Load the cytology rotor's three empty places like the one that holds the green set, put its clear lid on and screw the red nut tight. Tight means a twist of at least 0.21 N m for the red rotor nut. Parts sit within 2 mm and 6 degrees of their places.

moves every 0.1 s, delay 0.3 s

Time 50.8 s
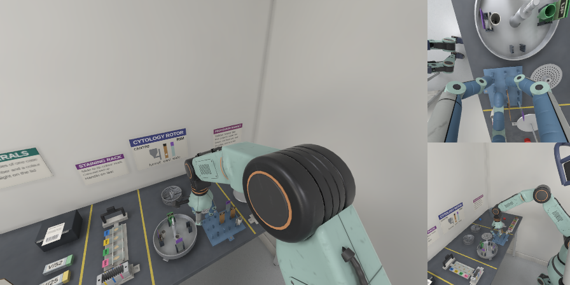C529 R490642355500600500505500600025t500480647i518510647m482511647e527537289 E495530

R520503514501452500500
R520504513501452500500
R521506514500452500500
R522509516500454500500
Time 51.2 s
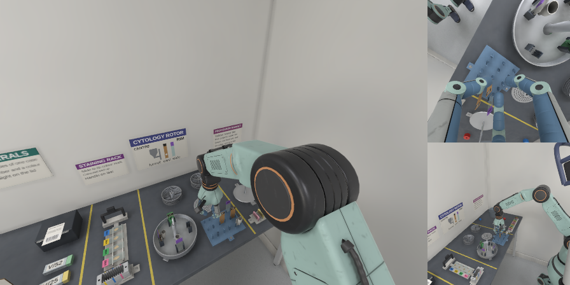C529 R498643361500600500437500577025t500480647i518510647m482511647e530538291 E495530

R520514514501462500500
R515520510501476500500
R509522506500489500500
R503520503500496500500
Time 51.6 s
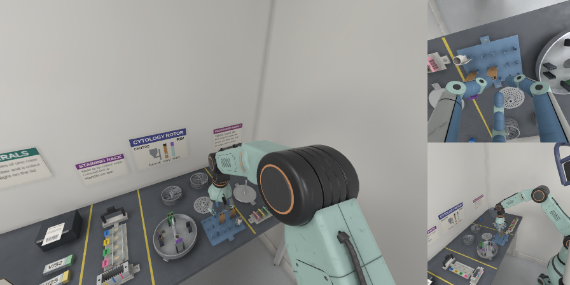C529 R507645366500600501404499526025t500480647i518510647m482511647e534540295 E495530

R500514500
hold
hold
R500500500
